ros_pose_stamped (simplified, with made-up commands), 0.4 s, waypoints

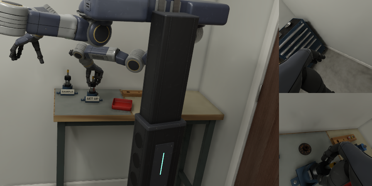R 559 37 105, 0 -1 -100, 43 -90 1, 34, tips 13 21 124, 24 70 125, 5 70 125, -10 42 56, -22 42 51. L 360 400 314, 11 -9 -99, -65 -76 0, 96, tips 15 12 123, 21 -106 124, 4 -106 125, -13 -107 122, -28 -104 102. Base. Camera -956 568 704, 81 -45 -37, -44 -89 11
right_pose: {position: {x: 0.5592, y: 0.0365, z: 0.1048}, orientation: {x: 0.975, y: 0.220, z: 0.001, w: 0.003}}
right_gripper: {position: 0.0342}
right_thumb: {thumb_x: 0.0135, thumb_y: 0.0207, thumb_z: 0.1241}
right_index: {index_x: 0.0243, index_y: 0.0703, index_z: 0.1250}
right_middle: {middle_x: 0.0055, middle_y: 0.0697, middle_z: 0.1248}
right_ring: {ring_x: -0.0097, ring_y: 0.0419, ring_z: 0.0559}
right_little: {little_x: -0.0218, little_y: 0.0420, little_z: 0.0510}
left_pose: {position: {x: 0.3604, y: 0.3997, z: 0.3139}, orientation: {x: 0.935, y: -0.347, z: 0.067, w: 0.025}}
left_gripper: {position: 0.0960}
left_thumb: {thumb_x: 0.0150, thumb_y: 0.0120, thumb_z: 0.1231}
left_index: {index_x: 0.0211, index_y: -0.1057, index_z: 0.1242}
left_middle: {middle_x: 0.0040, middle_y: -0.1062, middle_z: 0.1253}
left_ring: {ring_x: -0.0125, ring_y: -0.1069, ring_z: 0.1216}
left_little: {little_x: -0.0282, little_y: -0.1044, little_z: 0.1022}
base: {forward: 0.0000, left: 0.0000, turn_left: 0.000}

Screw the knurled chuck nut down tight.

right_pose: {position: {x: 0.5591, y: 0.0366, z: 0.1040}, orientation: {x: 0.921, y: 0.389, z: -0.001, w: 0.000}}
right_gripper: {position: 0.0431}
right_thumb: {thumb_x: 0.0146, thumb_y: 0.0166, thumb_z: 0.1241}
right_index: {index_x: 0.0243, index_y: 0.0746, index_z: 0.1250}
right_middle: {middle_x: 0.0055, middle_y: 0.0748, middle_z: 0.1248}
right_ring: {ring_x: -0.0097, ring_y: 0.0407, ring_z: 0.0612}
right_little: {little_x: -0.0213, little_y: 0.0398, little_z: 0.0556}
left_pose: {position: {x: 0.3605, y: 0.4004, z: 0.3135}, orientation: {x: 0.935, y: -0.347, z: 0.067, w: 0.024}}
base: {forward: 0.0002, left: 0.0000, turn_left: 0.000}
